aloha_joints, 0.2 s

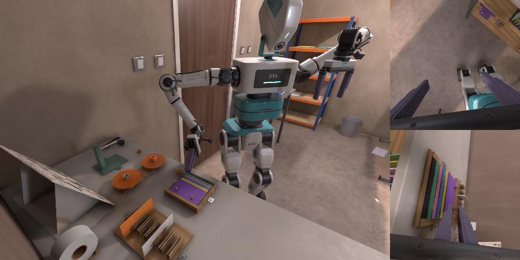R joints 17 90 -86 123 -50 -72 -121, 380 -499 69, 89 -35 -28, 21 -24 95, 13. L joints -22 130 56 123 134 -89 60, 304 216 350, 0 0 -100, 0 -100 0, 128. Torso joints 383. Base. Camera 1025 -593 623, -87 17 -47, 19 98 0
[-0.390, 2.265, 0.975, 2.153, 2.346, -1.558, 1.046, 1.00, 0.293, 1.577, -1.502, 2.138, -0.881, -1.263, -2.111, 0.10, 0.383, 0.000, 0.000, 0.000]

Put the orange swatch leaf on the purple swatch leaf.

[-0.391, 2.265, 0.975, 2.153, 2.346, -1.558, 1.046, 1.00, 0.332, 1.614, -1.459, 2.190, -0.744, -1.242, -2.094, 0.16, 0.383, 0.000, 0.000, 0.000]
